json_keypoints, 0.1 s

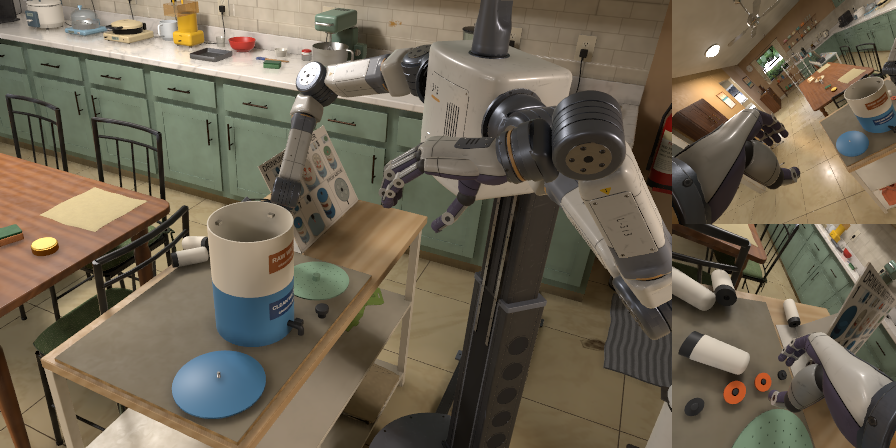R 410 -417 905, -1 0 -100, 3 -100 0, 48, tips 15 16 125, 24 78 126, 6 79 126, -10 40 66, -21 39 60. L 394 428 1432, 30 -28 -91, -66 63 -41, 50, tips 15 -14 125, 21 -79 125, 4 -79 125, -13 -80 121, -27 -82 110. Base. Camera 707 1023 1776, -28 -83 -49, -95 31 3
{"right": {"points": [410.6, -417.4, 1024.6, 409.0, -383.3, 904.7, 410.9, -450.9, 904.5], "thumb": [14.6, 15.8, 124.8], "index": [23.9, 78.1, 125.5], "middle": [5.9, 78.5, 125.8], "ring": [-9.6, 40.0, 66.1], "little": [-20.9, 38.8, 59.7]}, "left": {"points": [358.7, 462.0, 1541.4, 371.4, 450.3, 1417.6, 417.5, 406.2, 1446.3], "thumb": [14.8, -14.3, 124.7], "index": [21.3, -79.5, 125.4], "middle": [3.6, -78.9, 125.3], "ring": [-12.7, -80.0, 121.4], "little": [-27.4, -81.7, 109.6]}, "base": [0.0, 0.0, 0.000]}

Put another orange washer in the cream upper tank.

{"right": {"points": [406.7, -418.0, 1000.6, 406.7, -383.6, 880.7, 407.5, -451.6, 880.5], "thumb": [14.7, 15.5, 124.8], "index": [23.8, 78.6, 125.6], "middle": [5.9, 78.6, 125.8], "ring": [-9.6, 40.1, 66.0], "little": [-20.6, 38.8, 59.8]}, "left": {"points": [358.5, 462.4, 1541.5, 371.3, 450.6, 1417.8, 417.3, 406.6, 1446.4], "thumb": [14.7, -14.4, 124.7], "index": [21.3, -79.4, 125.4], "middle": [3.7, -78.6, 125.3], "ring": [-12.6, -80.0, 121.6], "little": [-27.5, -81.8, 109.5]}, "base": [-0.1, -0.1, 0.000]}
